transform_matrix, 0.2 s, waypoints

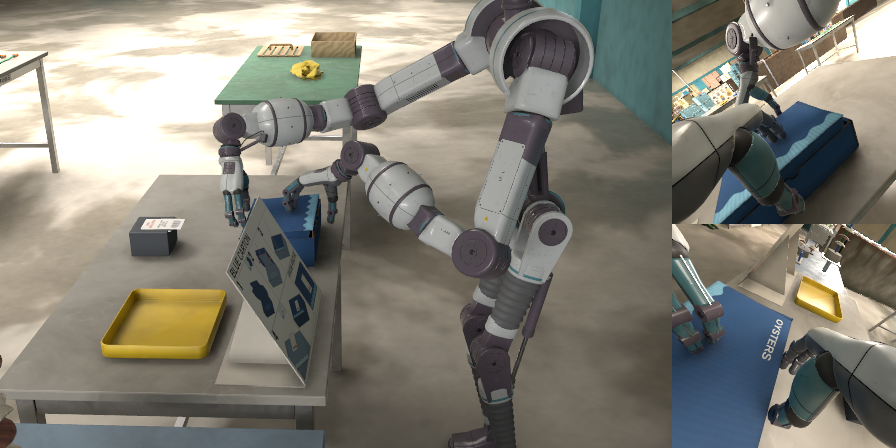R 773 -68 86, -15 -13 -98, 17 97 -16, 66, tips 22 15 153, 34 101 155, 9 101 154. L 571 -29 106, 17 -14 -98, -92 33 -21, 102, tips 21 2 153, 33 -118 155, 9 -122 154. Base. Camera 523 2047 942, -1 -92 -39, -100 2 -1
right matrix: -0.975 0.168 -0.145 0.773 0.187 0.973 -0.135 -0.068 0.119 -0.158 -0.980 0.086; gripper: 0.066; thumb: 0.022 0.015 0.153; index: 0.034 0.101 0.155; middle: 0.009 0.101 0.154
left matrix: -0.351 -0.921 0.169 0.571 -0.934 0.331 -0.135 -0.029 0.068 -0.206 -0.976 0.106; gripper: 0.102; thumb: 0.021 0.002 0.153; index: 0.033 -0.118 0.155; middle: 0.009 -0.122 0.154
base: 0.000 0.000 0.000

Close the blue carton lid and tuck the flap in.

right matrix: -0.976 0.165 -0.144 0.774 0.185 0.973 -0.136 -0.068 0.118 -0.160 -0.980 0.086; thumb: 0.021 0.015 0.153; index: 0.034 0.101 0.154
left matrix: -0.350 -0.922 0.162 0.569 -0.934 0.331 -0.133 -0.029 0.069 -0.198 -0.978 0.095; gripper: 0.100; middle: 0.008 -0.117 0.154
